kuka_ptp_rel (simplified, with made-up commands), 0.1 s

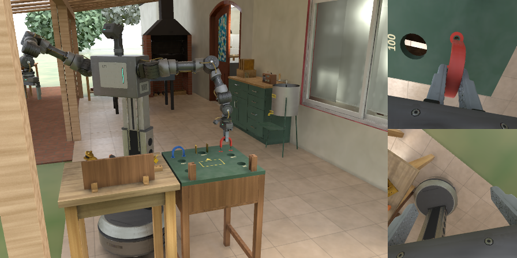R joints 131 40 -127 108 -73 27 152, 500 -332 405, 0 0 -100, 0 -100 0, 110. L joints 75 122 -141 87 -26 10 8, -69 716 82, 0 1 -100, -76 -64 0, 18. Torso joints 877. Base. Camera 1910 1307 747, -89 -37 -28, -38 92 -1

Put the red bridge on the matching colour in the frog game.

R: PTP_REL {A1 0.01, A2 0.05, A3 -0.03, A4 -0.01, A5 0.00, A6 -0.01, A7 -0.06}
L: PTP_REL {A1 0.36, A2 0.07, A3 -0.37, A4 -0.28, A5 0.22, A6 0.37, A7 -0.21}
L: GRIP(0.0)
